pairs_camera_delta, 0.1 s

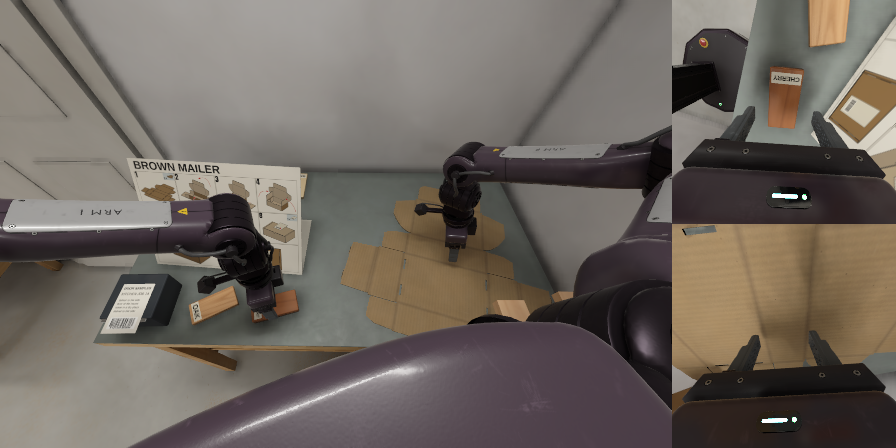R 332 63 725, 26 62 74, 28 -78 56, 70. L -156 170 601, 0 58 81, -27 -78 56, 82. Base. Head -20 54. Camera 673, 0 -58 -81

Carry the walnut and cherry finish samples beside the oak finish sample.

R: position x=-1 y=+0 z=+1 | L: position x=+0 y=+0 z=+0 | base forward=+0 left=+0 turn_left=+0.0
